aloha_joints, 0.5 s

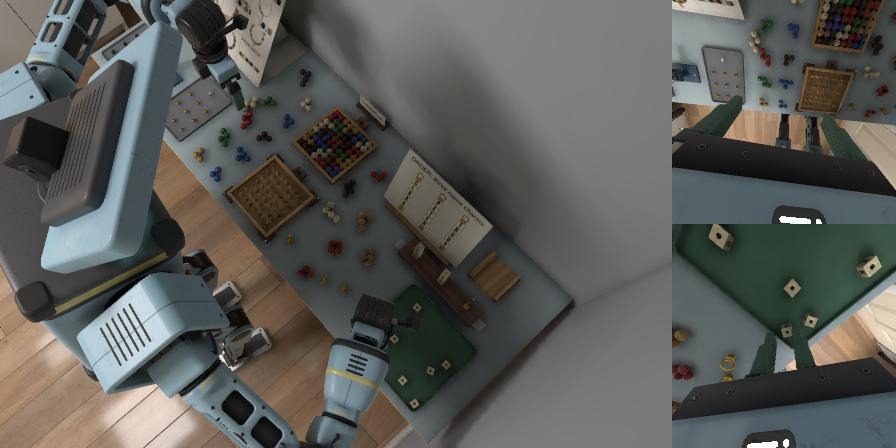R joints 33 71 -38 115 65 -82 62, 350 -408 52, 0 -1 -100, -45 -89 1, 23. L joints 107 47 -79 122 98 -100 75, 381 193 292, 0 0 -100, 0 -100 0, 110. Torso joints 487. Base. Camera 215 -527 1310, 17 29 -94, 82 -57 -3
[1.860, 0.828, -1.375, 2.126, 1.707, -1.745, 1.313, 1.00, 0.568, 1.241, -0.655, 2.006, 1.142, -1.428, 1.089, 0.21, 0.487, 0.000, 0.000, 0.000]

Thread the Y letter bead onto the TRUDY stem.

[1.861, 0.827, -1.376, 2.126, 1.707, -1.745, 1.314, 1.00, 0.550, 1.240, -0.663, 2.008, 1.125, -1.418, 1.113, 0.21, 0.487, 0.000, 0.000, 0.000]
